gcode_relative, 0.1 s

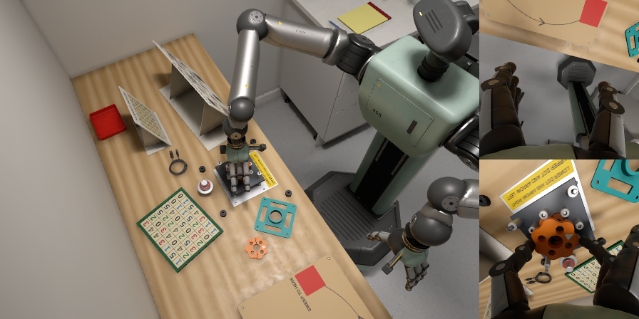R 537 -268 116, 1 2 -100, 54 84 2, 71, tips 0 -49 145, 23 104 128, 0 40 146, -23 103 128. L 439 282 276, 0 0 -100, 0 -100 0, 126, tips 0 76 145, 23 -74 147, 0 -74 147, -23 -74 147. Base. Camera 887 263 1222, -29 -43 -86, -80 60 -4

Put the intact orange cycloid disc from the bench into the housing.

T1 G91 G1 X1.1 Y2.3 Z-2.0 A0.0 B0.0 C0.0 S56.7
